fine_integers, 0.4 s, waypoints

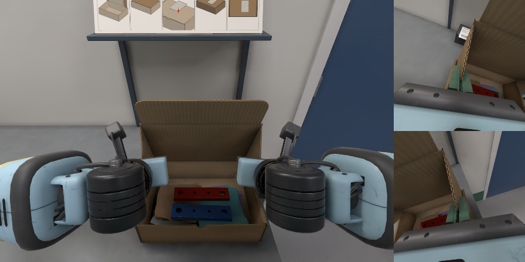R 508 -139 178, 83 -6 -56, -10 -99 -4, 3. L 508 119 180, 83 8 -56, 12 -99 4, 3. Base. Head 0 36. Camera 182 0 510, 81 0 -59, 0 -100 0
50845,-13907,17837,27618,-1690,14679,284,50760,11853,18031,-27442,-1992,-14690,298,0,0,0,-4,6270

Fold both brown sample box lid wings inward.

49226,-13771,15802,26388,-1539,17090,418,49341,11737,15843,-26100,-1890,-17054,472,3,5,-1,-3,6267
